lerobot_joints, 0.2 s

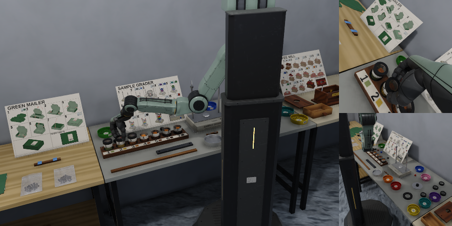R joints -89 27 72 -29 -75 51, 171 655 83, 1 1 -100, 77 64 1, 47, tips 20 21 149, 31 88 150, 8 88 149, -13 51 67. Torso joints 667. Base. Camera -1434 398 957, 91 -2 -42, -5 -100 -6
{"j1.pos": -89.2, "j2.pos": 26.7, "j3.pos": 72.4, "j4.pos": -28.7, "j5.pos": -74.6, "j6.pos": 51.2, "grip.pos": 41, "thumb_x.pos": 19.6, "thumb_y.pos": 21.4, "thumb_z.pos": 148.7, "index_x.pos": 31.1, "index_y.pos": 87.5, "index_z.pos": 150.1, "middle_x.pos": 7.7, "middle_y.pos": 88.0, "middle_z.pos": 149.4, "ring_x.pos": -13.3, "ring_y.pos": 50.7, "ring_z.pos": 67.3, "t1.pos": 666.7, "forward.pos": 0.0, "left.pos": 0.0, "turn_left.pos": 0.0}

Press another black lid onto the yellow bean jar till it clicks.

{"j1.pos": -89.1, "j2.pos": 26.6, "j3.pos": 71.4, "j4.pos": -28.7, "j5.pos": -73.7, "j6.pos": 51.6, "grip.pos": 28, "thumb_x.pos": 20.7, "thumb_y.pos": 36.9, "thumb_z.pos": 146.5, "index_x.pos": 30.1, "index_y.pos": 79.6, "index_z.pos": 148.8, "middle_x.pos": 7.7, "middle_y.pos": 81.1, "middle_z.pos": 147.4, "ring_x.pos": -13.3, "ring_y.pos": 50.7, "ring_z.pos": 67.2, "t1.pos": 666.7, "forward.pos": 0.0, "left.pos": 0.0, "turn_left.pos": 0.0}
